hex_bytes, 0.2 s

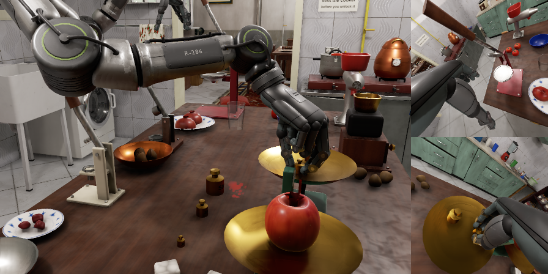R 187 279 662, 0 100 0, 82 0 -57, 15, tips 18 37 148, 29 69 150, 8 70 149, -12 51 67, -26 50 61. L -136 37 1550, 0 100 0, -90 0 -43, 114, tips 18 13 147, 25 -124 148, 5 -124 149, -15 -125 145, -33 -123 122. Camera 403, 0 32 95, 100 1 0

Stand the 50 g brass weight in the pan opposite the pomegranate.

800800800800800800BDE7FF7BB8007F787D7F98008697FF8037EF82B8047E6824800800800800800800000800800800800800800800800800800800800800800800
